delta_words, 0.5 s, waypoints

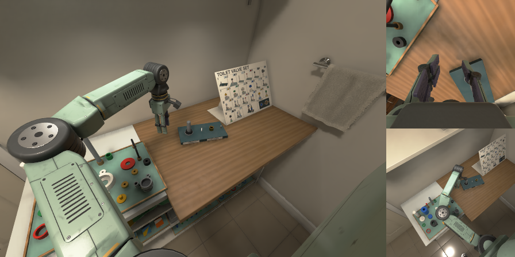R -133 434 534, 0 100 1, 24 -1 97, 48. Base. Camera 1342, 0 64 76, 100 0 0

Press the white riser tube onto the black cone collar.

R left 142 up 36 near 125 tipnear 1 cw 1
